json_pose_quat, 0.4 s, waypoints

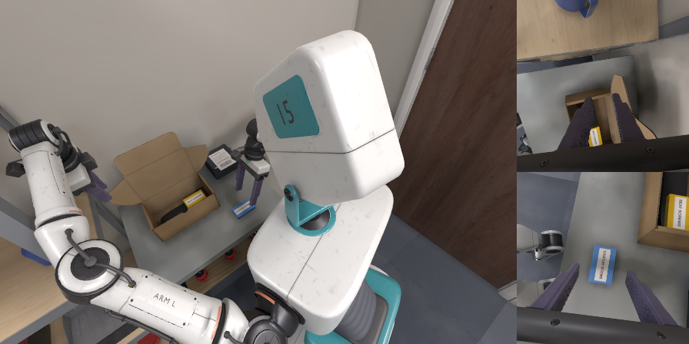R 372 -96 75, 11 36 -93, 96 -29 0, 80. L 628 213 266, 26 -9 -96, 91 -31 28, 34. Base. Camera -46 258 762, 47 -50 -73, -80 -58 -12
{"right": {"position": [0.372, -0.096, 0.075], "rotation": [0.112, -0.789, -0.584, -0.154], "gripper": 0.080}, "left": {"position": [0.628, 0.213, 0.266], "rotation": [0.113, 0.806, 0.575, 0.081], "gripper": 0.034}, "base": [0.000, 0.000, 0.000]}

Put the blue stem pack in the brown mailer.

{"right": {"position": [0.378, -0.074, 0.020], "rotation": [0.113, -0.795, -0.574, -0.157]}}
